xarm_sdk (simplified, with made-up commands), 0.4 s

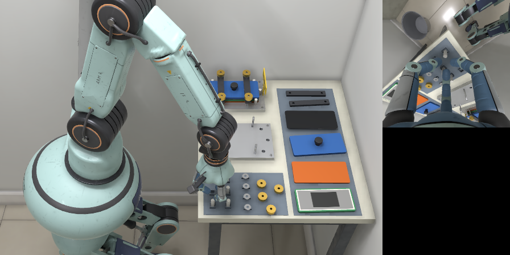R 258 -104 67, 0 1 -100, -34 94 1, 20, tips 0 -18 147, 15 9 146, -15 9 147. Base. Camera 194 -843 1209, 0 64 -77, 100 -1 -1
arm.set_servo_cartesian([257.6, -104.4, 66.7, 179.6, 0.3, -160.1])
arm.set_gripper_position(117)
arm.move_thumb(0.0, -18.2, 146.9)
arm.move_index(14.8, 8.7, 146.2)
arm.move_middle(-15.5, 9.1, 146.8)
base.move(0.0, 0.0, 0.0)

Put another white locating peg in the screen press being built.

arm.set_servo_cartesian([257.5, -107.5, 59.7, 180.1, 0.2, -160.1])
arm.set_gripper_position(116)
arm.move_index(14.5, 8.9, 145.8)
arm.move_middle(-15.6, 9.0, 146.9)
base.move(-0.2, 0.0, 0.0)
